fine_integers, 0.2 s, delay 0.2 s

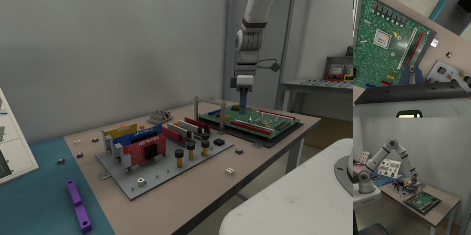R 475 -242 86, 0 1 -100, -60 80 1, 12. Base. Camera 83 274 268, 81 -50 -32, -54 -84 -3
47531,-24161,8627,-9966,29780,120,1223,0,0,0

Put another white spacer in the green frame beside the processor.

49148,-35700,8473,-9970,29792,5,947,17,0,-1
